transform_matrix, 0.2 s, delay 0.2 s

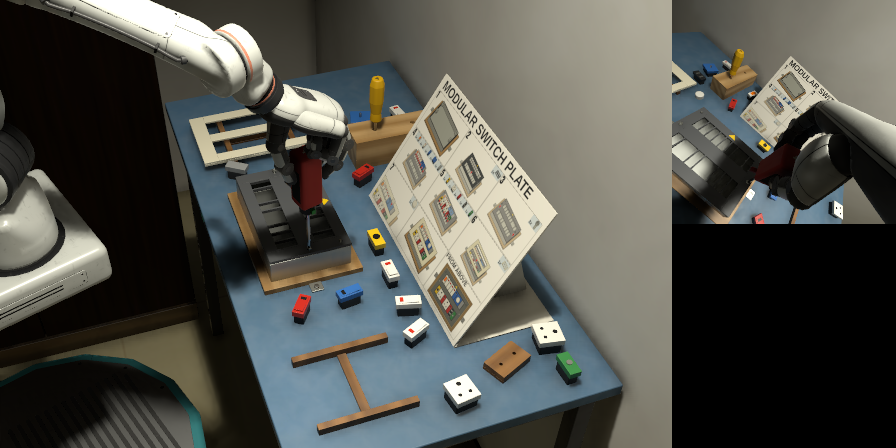R 488 -293 246, -2 0 -100, 99 -16 -2, 35, tips 18 35 176, 34 91 177, 8 93 177, -15 61 79, -31 59 72. Base. Camera -160 -1231 1155, 45 59 -67, 79 -61 -1
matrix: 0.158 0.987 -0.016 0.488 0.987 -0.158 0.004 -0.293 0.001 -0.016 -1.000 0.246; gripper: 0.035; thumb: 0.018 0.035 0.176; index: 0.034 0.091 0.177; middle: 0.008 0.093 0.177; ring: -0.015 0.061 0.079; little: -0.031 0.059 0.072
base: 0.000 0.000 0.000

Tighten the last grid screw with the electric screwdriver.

matrix: 0.055 0.998 -0.015 0.489 0.998 -0.055 0.000 -0.293 0.000 -0.015 -1.000 0.249; gripper: 0.020; thumb: 0.034 0.081 0.159; index: 0.030 0.070 0.171; middle: 0.007 0.071 0.168; ring: -0.015 0.062 0.079; little: -0.030 0.059 0.073
